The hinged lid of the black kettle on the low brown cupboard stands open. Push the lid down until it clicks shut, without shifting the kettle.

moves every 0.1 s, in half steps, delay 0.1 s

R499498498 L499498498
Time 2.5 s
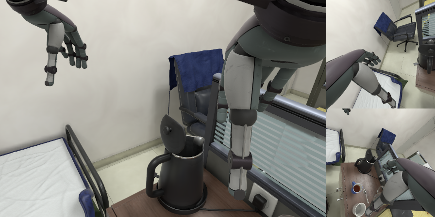C528 R520539301500600500518500598114t515476637i521609641m504609641r487610636l472611618e484519198 L445543372500600500482500402114t515524637i521391641m504391641r487390636l472389618e371512287

Lt508495502i500496499m500499500
Lt538472503i502482494m500491500r500495499l500499500
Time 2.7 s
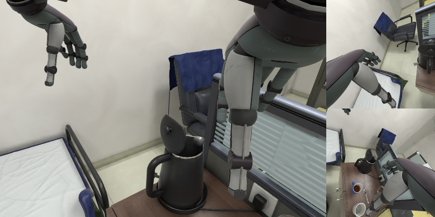C528 R520539301500600500518500598114t515476637i521609641m504609641r487610636l472611618e484519198 L445543372500600500482500402114t515524637i521391641m504391641r487390636l472389618e371512287

Lt565435490i503471487m500467495r498482496l497494496
Lt559405465i505461476m500459490r497467489l494487491
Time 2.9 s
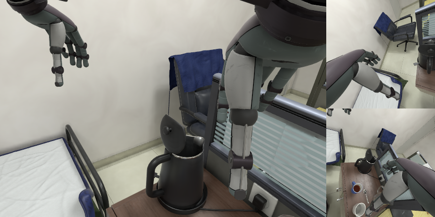C528 R520539301500600500518500598114t515476637i521609641m504609641r487610636l472611618e484519198 L445543372500600500482500402111t543507641i522378637m504383641r487386635l472389618e371512287

Lt514396448i503475483m500456478r495461480l490479483
Lt481425458i502488489m500474483l490479481
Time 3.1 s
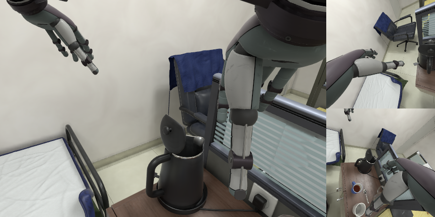C528 R520539301500600500518500598114t515476637i521609641m504609641r487610636l472611618e484519198 L445543372500600500482500402074t591440616i525351621m504351633r485361628l468382614e371512287

Li501494494m500490491r498488490l494491491
Lt485489496i501498498m500502501r499495495l497497496
